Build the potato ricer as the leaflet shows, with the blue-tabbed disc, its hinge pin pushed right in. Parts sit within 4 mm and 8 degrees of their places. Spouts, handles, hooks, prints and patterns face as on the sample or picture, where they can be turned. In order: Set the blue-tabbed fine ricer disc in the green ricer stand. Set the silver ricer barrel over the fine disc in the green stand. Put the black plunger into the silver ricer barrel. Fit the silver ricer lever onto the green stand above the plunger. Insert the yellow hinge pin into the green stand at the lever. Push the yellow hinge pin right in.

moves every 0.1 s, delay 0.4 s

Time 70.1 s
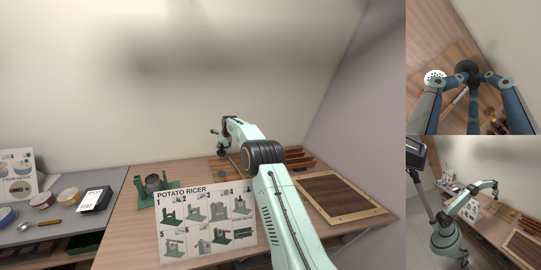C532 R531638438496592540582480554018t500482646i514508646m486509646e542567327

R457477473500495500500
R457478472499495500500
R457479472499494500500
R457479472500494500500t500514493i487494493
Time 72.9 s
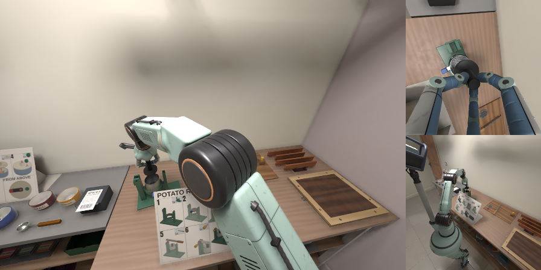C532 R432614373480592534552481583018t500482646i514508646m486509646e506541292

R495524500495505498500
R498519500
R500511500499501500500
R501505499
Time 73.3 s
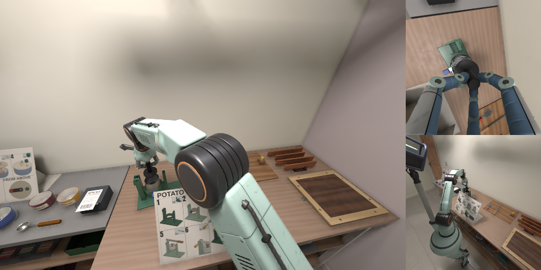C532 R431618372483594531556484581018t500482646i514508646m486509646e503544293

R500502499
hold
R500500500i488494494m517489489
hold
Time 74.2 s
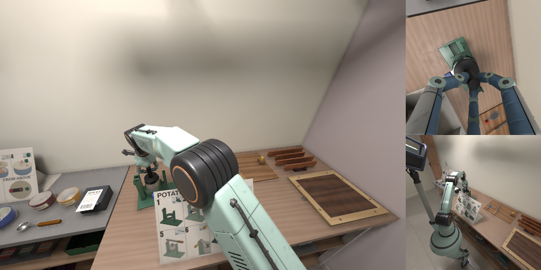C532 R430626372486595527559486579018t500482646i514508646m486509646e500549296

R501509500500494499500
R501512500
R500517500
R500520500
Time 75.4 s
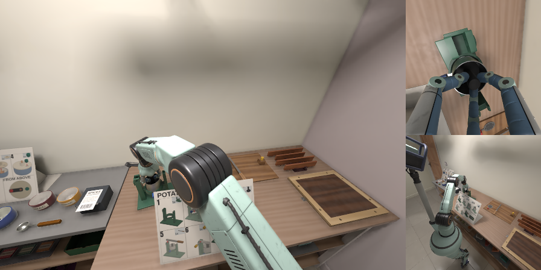C532 R430641373486595527546483587018t500482646i514508646m486509646e498553299

hold
R500500500t500507497i494497498m509494496
Rt500499500i499500500m501500500
Rt500498500i502501500m498501500
Rt500497500i503501500m498501500
Rm498501499
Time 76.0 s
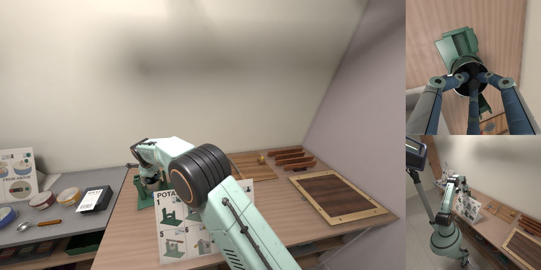C532 R430643373486595527546483587018t500482646i514508646m486509646e498554299

hold
Rt500501500
Rt500501500i501501500m498501500
R500495500t500499500i502501500
R500486500t500499500m499500500
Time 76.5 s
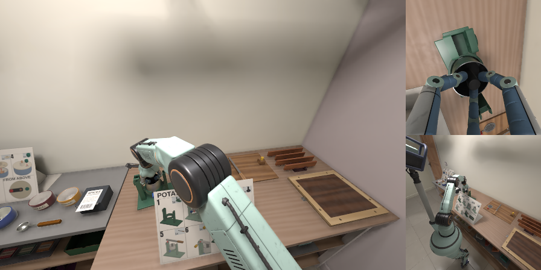C532 R430643373486595527546483587025t500479646i517509646m483511646e498554299

R500477500i501501500
R500470499
R500471500
R500478500
R500488500
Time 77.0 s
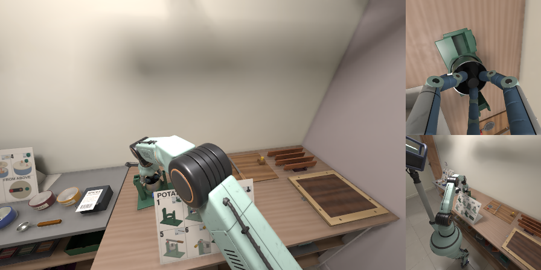C532 R430641373486595527546483587027t500479646i518510646m482511646e498553299

R500495500
hold
hold
Rt500497501i503502501m497501501
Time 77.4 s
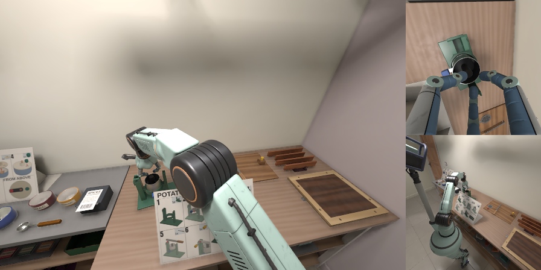C532 R430629373486595527547483587028t500478646i519511646m481511646e500550297

Rt500482505i515509505m485509505
Rt500464505i534519505m466519505
Rt500450500i544525500m457525500
Rt500459495i538522495m462522495
Rt500476495
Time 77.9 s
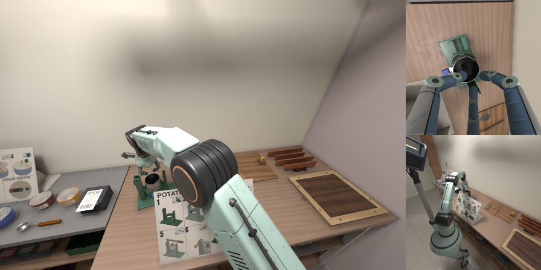C532 R430627373486595527547483587031t500477647i520512647m480512647e500549297

Rt500489497
hold
hold
hold
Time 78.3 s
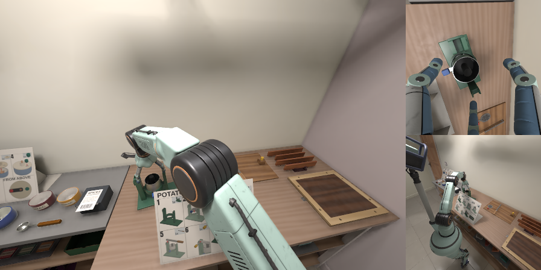C532 R430627373486595527547483587134t500424648i565537649m436537649e500549297

Rt500501500
R503493502500501500500t500513500i489494500m511494500
R510482504501503501500
R523480508502505502500t500511500i490494500m510494500
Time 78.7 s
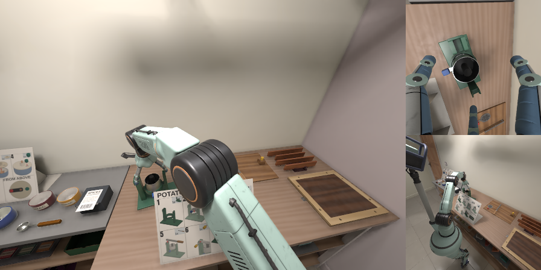C532 R430627373486595527547483587142t500417647i571541647m429541646e500549297

R537486514503506504500t500507500i491494500m509494500
R547493519505507505500t500506500i490494500m510494500
R551499520506508506500t500505500i490494500m510494500
R550504519507508506500t500506500i490495500m510495500
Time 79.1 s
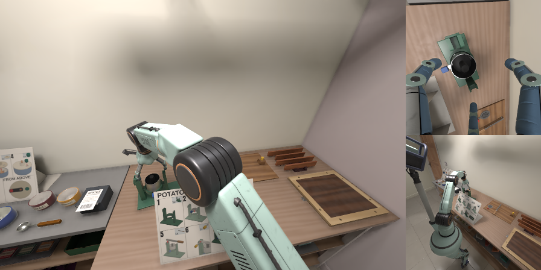C532 R433623374486595528549482585125t500429647i561535647m439535647e502547296

R550507519507508505500t500507500i490494500m510494500
R549509519507508505500t500508500i490494500m510494500
R548511519507508504500t500509500i490494496m510494496
R549512519506508503500t500509500i490494492m510494492
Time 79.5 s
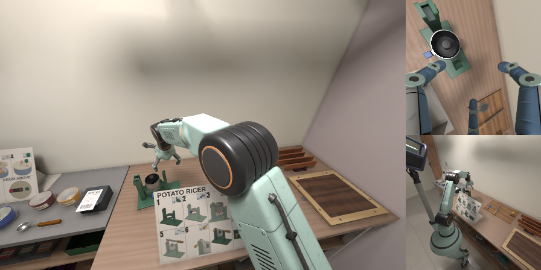C532 R450620381482592535558481579105t500436647i551529647m449529647e514538294

R548513519505507503500t500509499i489494487m511494487
R548513519504507502500t500510497i490494489m510494489
R548514519503508501500t500512492i490495494m510495494
R547515519501508500500t500512489i497498498m503498498
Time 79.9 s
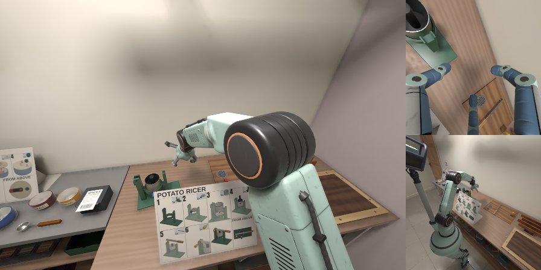C532 R472624390480586547569478569081t500445647i539522646m461522646e524532293

R547517519498508499500t500512489i495497499m505497499
R547517520497508499500t500510493
R546517519495507499500t500508497
R546518519493507499500t500504501i499500500m501500500
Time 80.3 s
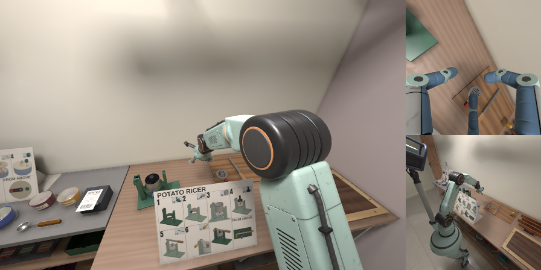C532 R495630400483582554578477559048t500461641i525514633m475514633e531532297

R545519519492508499500t500496502i496498498m504498498
R546520520491508499500t500494501i500500501m500500501
R545521520490508499500t500503498i501500500m499500500
R544523519489508499500t500506498
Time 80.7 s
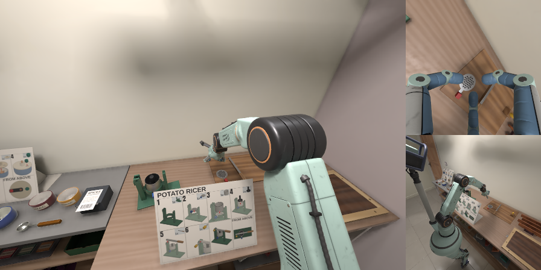C532 R516638409489586551583480551035t500473633i521512632m479512632e537537304

R542524518489507499500
R541527518489507500500
R540530518489508500500
R536533516491508500500
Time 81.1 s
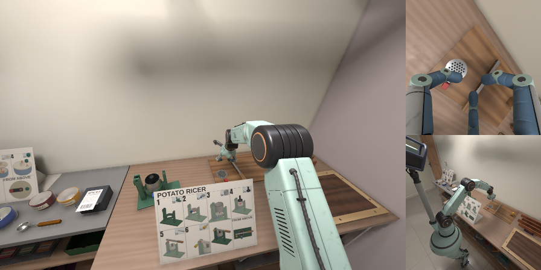C532 R534646416495591540588485544036t500470634i520512632m480512632e544547315

R527534512494507500500
R516530507497505500500
R506521503499502500500
R501510501
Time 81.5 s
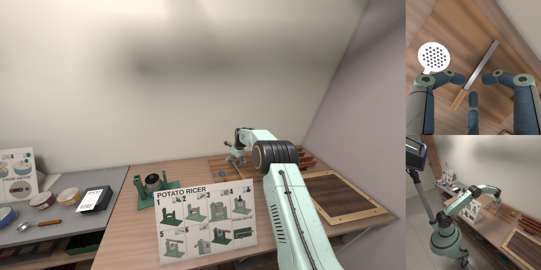C532 R552658424499597523593492536034t500476632i522512632m478512632e552567328

R500505500
hold
R500501500
hold
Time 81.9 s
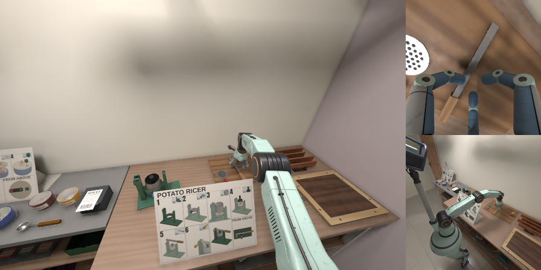C532 R560671427501599517595494530034t500476632i522512632m478512632e555584333

hold
hold
hold
hold
hold
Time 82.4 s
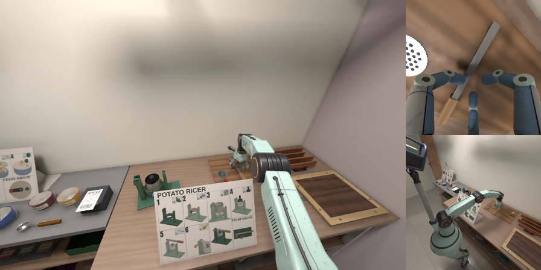C532 R560672427501598517595494530034t500476632i522512632m478512632e555584333

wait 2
R497508499
R494516498
R495516498
R498510500
R500506500
R500503500
R500501500
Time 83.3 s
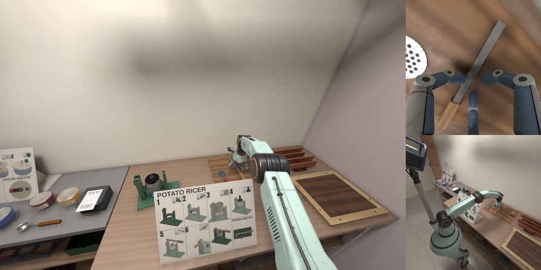C532 R559675427501598517595494530034t500476632i522512632m478512632e555585334

hold
hold
hold
Rt500504500i496498500m504498500
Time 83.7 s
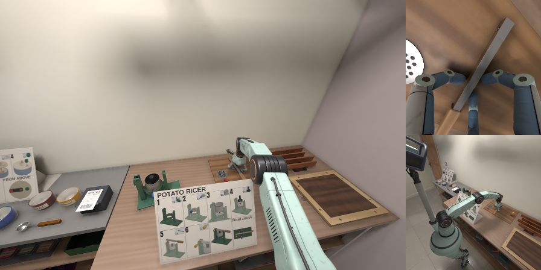C532 R558678427501598517595494530034t500476632i522512632m478512632e555587334

hold
Rt500504500i496498500m504498500
Rt500503500i496498500m504498500
Rt500503500i496498500m504498500
Rt500503500i496498500m504498500
Rt500498500i496497500m504497500
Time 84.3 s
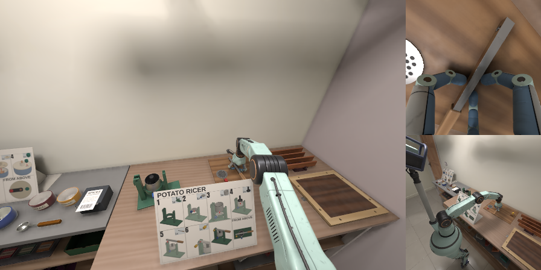C532 R558678427501598517595494530028t500479632i519511632m481511632e555587334

Ri496497500m504497500
Ri498498500m504497500
Ri501500500m505497500
Rm505497500
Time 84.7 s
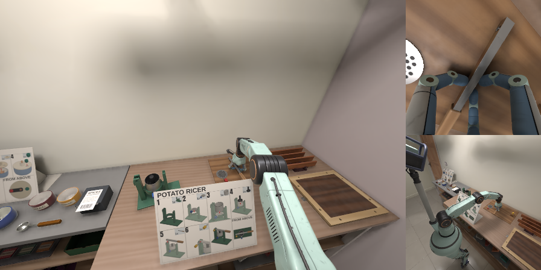C532 R558678427501598517595494530021t500481633i515509633m485509633e555587334

Rm505497499
Rm505496499
Rm505496499
Rt500503499i497499499m502498498
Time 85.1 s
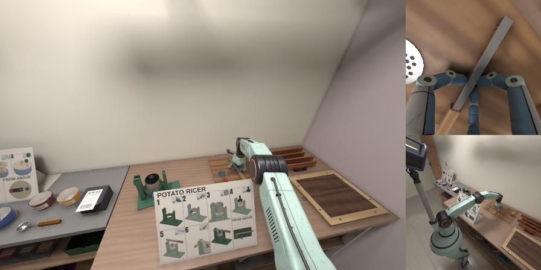C532 R558678427501598517595494530018t500479633i513508633m488507633e555587334

Rt500506498i494497497m505496495
Rt500508496i492495494m507495492
Rt500508496i493496495m508494493
Rt500508496m508493493
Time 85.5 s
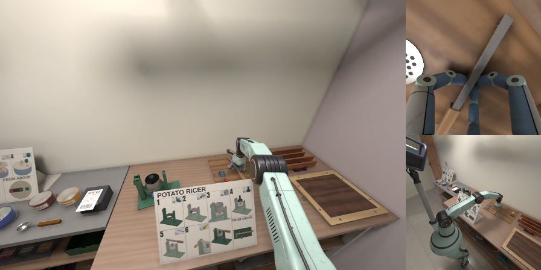C532 R558678427501598517595494530016t500478633i514508633m492505634e555587334

Ri496496498m506493495
hold
hold
hold
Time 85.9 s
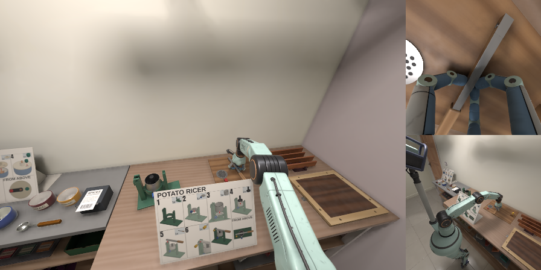C532 R558679427501598517595494530011t500480633i509506630m495506632e555587334

R498485499500498500500
R494469497500494500500m505492494
R482461492501489500500
R471460488502485499500
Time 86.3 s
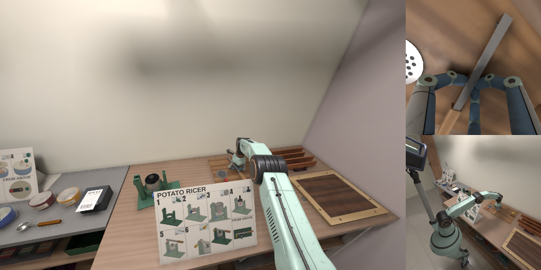C532 R558679427501598517595494530010t500480633i509506631m495506632e555587334

R463462485502484499500
R458466483502483499500
R457470483502483499500
R456471483502483499500i497496497m505491494
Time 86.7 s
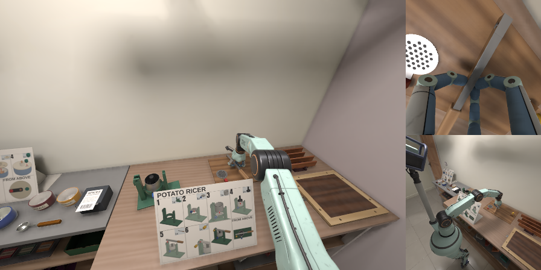C532 R554668425499598518592494538010t500480633i509506631m495506633e553577331

R455474482502483499500
R454475482502483499500
R453476481502483499500
R453477481502483499500
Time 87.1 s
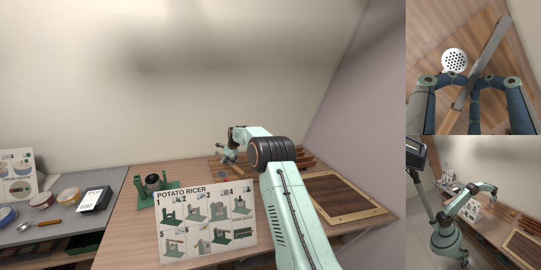C532 R537653418496598522579490560010t500480633i508506631m495506633e545560324

R454479482502483499500
R453479482501483499500t500508495i498496498m504491494
R452480481501483499500
R452481481502483499500
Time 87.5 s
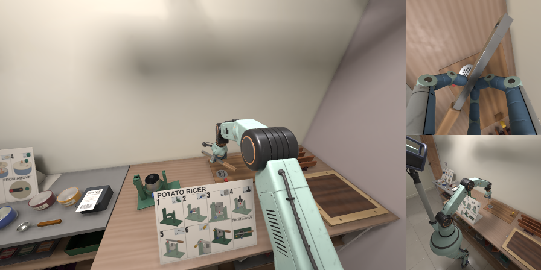C532 R520643411493597524564486576010t500480633i508506631m495506633e537549316

R451482480502483500500
R451484481502483500500
R451485481502483499500
R451486481502483499500
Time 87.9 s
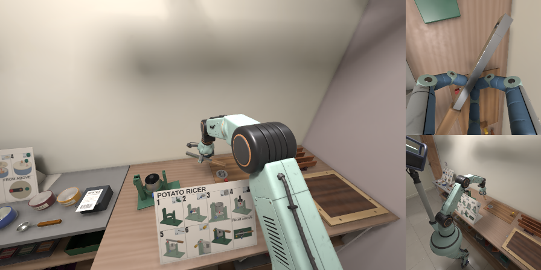C532 R496633401488596524539482590010t500480633i509506631m495506633e530544309

R450487480502482499500
R450490480502483499500
R449493480502483500500
R451498481502483500500
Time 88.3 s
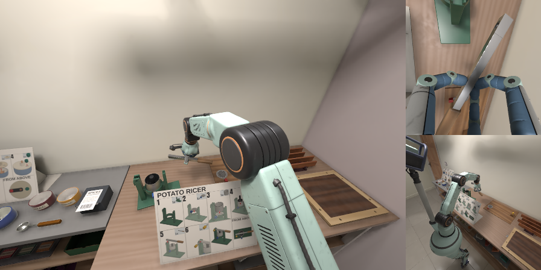C532 R475626393483596524514479597010t500480633i509506631m495506633e523541304

R456507483502484499500t500509495i499496499m503490495
R463515486502486499500
R479518492501491500500
R493514497500496501500
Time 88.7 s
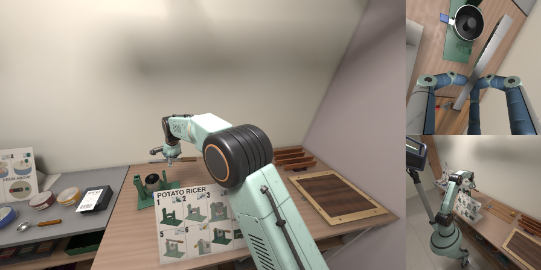C532 R453622384479595522489475596010t500480633i509506631m495506633e514542300

R500508499500498501500
R501503500
hold
hold
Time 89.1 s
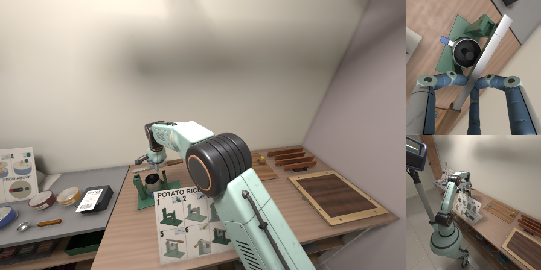C532 R438627378476595520470473591010t500480633i509506631m495506633e507547300

hold
R501503501501501501500
R502506502503501503500
R502507501
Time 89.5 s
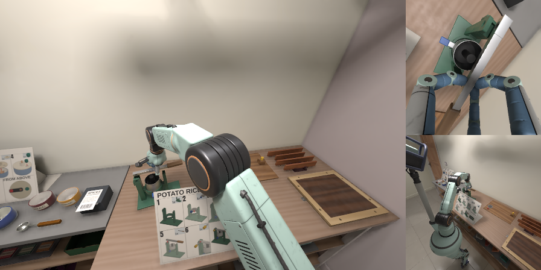C532 R437630377475595519468473591010t500480633i509506631m495505633e507548301

R501506500
R500506500
R500505500
R501503499
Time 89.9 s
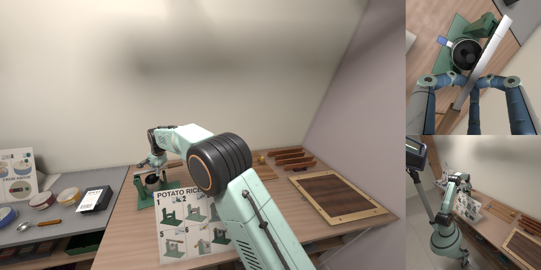C532 R438631378473594522470470590010t500480633i509506631m495505633e507547300

R501502498
R500501498497500499500
R500502499494500498500
R500502500492500497500
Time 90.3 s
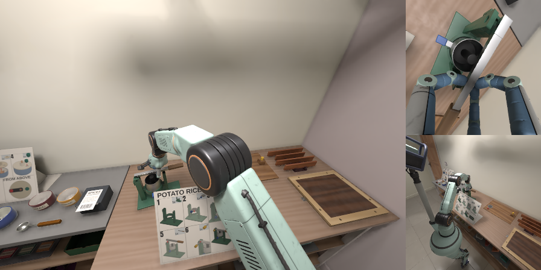C532 R438634378473594522470470590010t500480633i509506631m495505633e507547301

R500503501490500496500
R500503502490500497500t500508496i495497496m507494494
R499504502491500497500
R499504502493500497500
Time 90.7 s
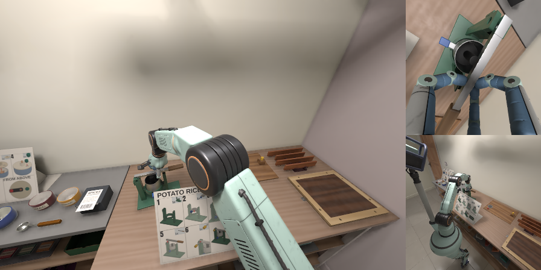C532 R438635377475595517469476592010t500480633i509506632m495505633e507549302

R500505501495500498500
R500505501
R500504500
R498504500
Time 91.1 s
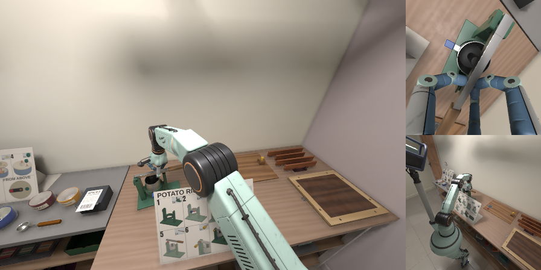C532 R438637378480598503468490594010t500480633i508506631m495506633e503558307

R497503499
R496501499
R495500499
R496500499i496496496m506492493
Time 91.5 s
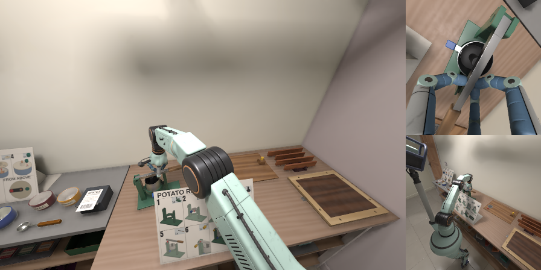C532 R438639378481598500468494595010t500480633i508506631m495506633e502563310

R497499499
R497499499
hold
hold
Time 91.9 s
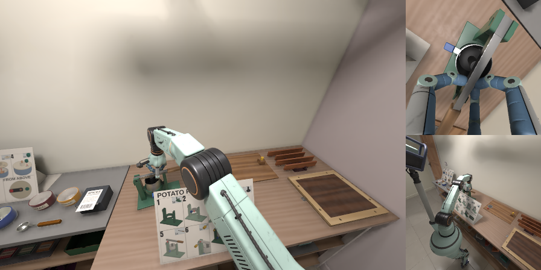C532 R436640377481598500468494595010t500480633i508506631m495506633e501564310

hold
R499500499t500506497i498497498m504494496
Rt500502499i499499499m502498498
Rt500499500i501501500m499500500
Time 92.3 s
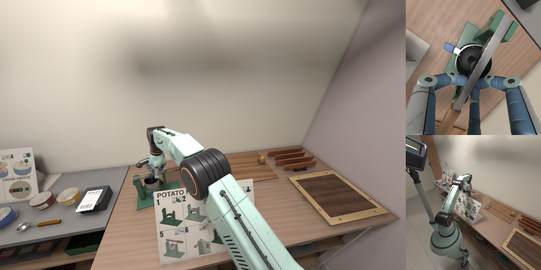C532 R435640377481598500468494595010t500480633i508506631m495506633e501565310

R499500500t500497500i503502500m497502500
Rt500495500i505502500m496502500
Rt500493499i510504500m486506499
Rt500497499i508503501m488504499
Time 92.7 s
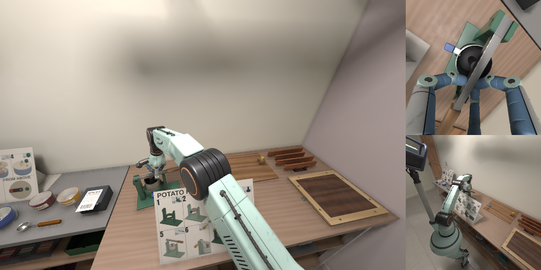C532 R435640377481598500468494595010t500480633i508507631m495506633e501564310

Rt500503500m491503500
Rt500505500
Ri501500501m499500501
hold
